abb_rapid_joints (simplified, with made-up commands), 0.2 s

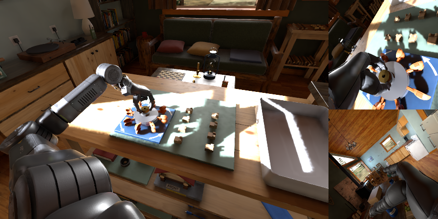R joints 30 132 23 130 -118 77 -21, 362 -354 601, 100 3 -9, 5 -97 23, 96, tips 15 -12 123, 21 106 124, 4 106 125, -13 107 122, -28 104 102. L joints -29 65 49 103 82 -73 -16, 354 544 88, -1 -1 -100, -99 17 1, 29, tips 15 -26 125, 24 -71 126, 6 -70 126, -10 -40 66, -21 -39 59. Torso joints 273. Base. Head 49 38. Camera 74 66 534, 49 59 -64, 75 -66 -4
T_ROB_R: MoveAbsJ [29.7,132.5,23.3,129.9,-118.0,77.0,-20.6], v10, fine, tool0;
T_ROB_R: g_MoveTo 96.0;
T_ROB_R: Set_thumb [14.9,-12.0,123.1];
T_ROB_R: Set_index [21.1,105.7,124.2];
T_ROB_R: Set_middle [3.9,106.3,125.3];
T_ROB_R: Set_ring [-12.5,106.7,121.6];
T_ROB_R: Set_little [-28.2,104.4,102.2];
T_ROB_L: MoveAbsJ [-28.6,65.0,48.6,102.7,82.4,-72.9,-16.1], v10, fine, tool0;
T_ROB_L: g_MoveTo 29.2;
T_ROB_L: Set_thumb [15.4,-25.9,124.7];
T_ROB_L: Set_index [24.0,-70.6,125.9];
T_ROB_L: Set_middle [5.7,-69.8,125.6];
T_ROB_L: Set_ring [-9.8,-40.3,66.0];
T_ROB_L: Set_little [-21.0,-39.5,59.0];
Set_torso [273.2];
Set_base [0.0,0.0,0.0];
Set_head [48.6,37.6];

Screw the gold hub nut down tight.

T_ROB_R: MoveAbsJ [29.8,132.4,23.4,129.9,-118.0,77.1,-20.7], v10, fine, tool0;
T_ROB_L: MoveAbsJ [-23.5,71.5,41.3,90.3,100.7,-78.8,-48.0], v300, fine, tool0;
T_ROB_L: g_MoveTo 12.1;
T_ROB_L: Set_thumb [15.9,-39.7,120.7];
T_ROB_L: Set_index [23.0,-60.8,123.9];
T_ROB_L: Set_middle [5.7,-60.8,122.5];
T_ROB_L: Set_ring [-9.9,-40.3,63.5];
T_ROB_L: Set_little [-21.0,-39.5,56.0];
Set_base [-0.1,0.0,0.0];
Set_head [48.5,37.6];
